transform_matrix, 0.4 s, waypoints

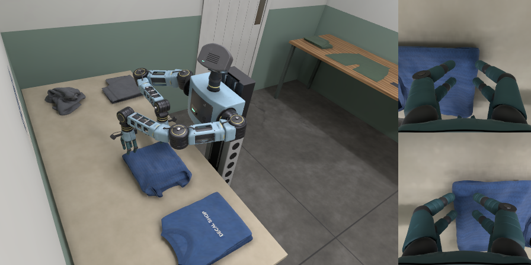R 276 -113 67, 0 8 -100, -2 100 8, 30, tips 19 -24 130, 19 22 130, -19 22 130, -19 -22 130. L 479 -103 78, -1 8 -100, 2 -100 -8, 34, tips 19 26 131, 19 -24 131, -19 -24 131, -19 24 131. Base. Camera 854 953 1148, -48 -60 -64, -84 54 12
right matrix: -1.000 -0.018 0.003 0.276 -0.018 0.997 0.080 -0.113 -0.005 0.080 -0.997 0.067; gripper: 0.030; thumb: 0.019 -0.024 0.130; index: 0.019 0.022 0.130; middle: -0.019 0.022 0.130; ring: -0.019 -0.022 0.130
left matrix: 1.000 0.016 -0.008 0.479 0.016 -0.997 0.075 -0.103 -0.007 -0.075 -0.997 0.078; gripper: 0.034; thumb: 0.019 0.026 0.131; index: 0.019 -0.024 0.131; middle: -0.019 -0.024 0.131; ring: -0.019 0.024 0.131
base: 0.000 0.000 0.000

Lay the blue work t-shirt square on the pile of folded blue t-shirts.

right matrix: -1.000 -0.017 0.001 0.277 -0.017 0.994 0.108 -0.123 -0.003 0.108 -0.994 0.059; gripper: 0.035; thumb: 0.019 -0.026 0.132; index: 0.019 0.026 0.131; middle: -0.019 0.026 0.131; ring: -0.019 -0.026 0.132
left matrix: 1.000 0.017 -0.003 0.479 0.017 -0.994 0.104 -0.120 -0.002 -0.104 -0.995 0.059; gripper: 0.035; thumb: 0.019 0.026 0.132; index: 0.019 -0.025 0.131; middle: -0.019 -0.025 0.131; ring: -0.019 0.026 0.131
